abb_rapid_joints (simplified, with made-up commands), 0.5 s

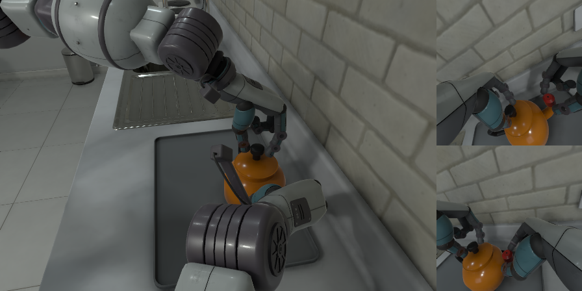R joints 124 32 -78 89 68 -48 83, 919 66 117, 6 70 -71, 100 -8 0, 19, tips 21 31 153, 23 86 154, 8 54 93. L joints -23 144 63 85 85 -59 54, 927 178 150, 3 0 -100, -100 -4 -3, 9, tips 7 -37 153, 38 -78 155, 9 -56 87. Torso joints 284. Camera 729 -252 520, 20 76 -62, 96 -26 -1
T_ROB_R: MoveAbsJ [123.8,32.4,-78.4,89.4,67.9,-48.3,82.9], v10, fine, tool0;
T_ROB_R: g_MoveTo 18.9;
T_ROB_R: Set_thumb [21.3,30.7,153.4];
T_ROB_R: Set_index [22.7,85.7,154.4];
T_ROB_R: Set_middle [8.4,54.2,92.7];
T_ROB_L: MoveAbsJ [-22.9,144.0,63.3,84.7,85.3,-59.4,53.5], v10, fine, tool0;
T_ROB_L: g_MoveTo 9.4;
T_ROB_L: Set_thumb [7.2,-37.2,153.2];
T_ROB_L: Set_index [37.9,-78.1,154.8];
T_ROB_L: Set_middle [8.8,-55.9,87.2];
Set_torso [284.1];

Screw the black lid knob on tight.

T_ROB_R: g_MoveTo 18.5;
T_ROB_R: Set_thumb [21.6,30.3,153.1];
T_ROB_R: Set_index [22.6,85.5,154.4];
T_ROB_R: Set_middle [8.4,54.6,92.4];
T_ROB_L: g_MoveTo 0.0;
T_ROB_L: Set_thumb [25.0,-42.8,151.2];
T_ROB_L: Set_index [24.7,-71.8,153.0];
T_ROB_L: Set_middle [8.8,-55.9,87.4];
